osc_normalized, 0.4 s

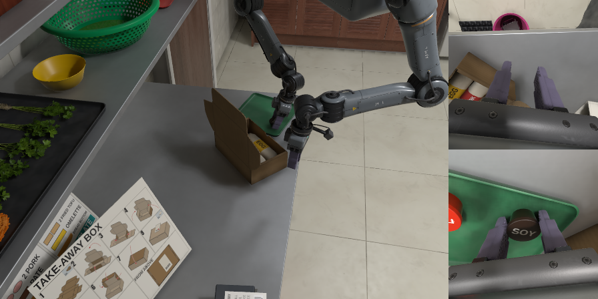R 162 -173 24, 28 -13 -95, 44 90 0, 46. L 291 192 163, 14 2 -99, 72 68 11, 36. Base. Camera 863 1068 1155, -26 -70 -67, -92 39 -5

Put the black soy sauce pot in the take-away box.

[0.049, 0.030, 0.305, 0.000, -0.002, 0.028, 0.06, 0.000, 0.000, 0.000, 0.000, 0.000, 0.000, 0.23, 0.000, 0.000, 0.000]
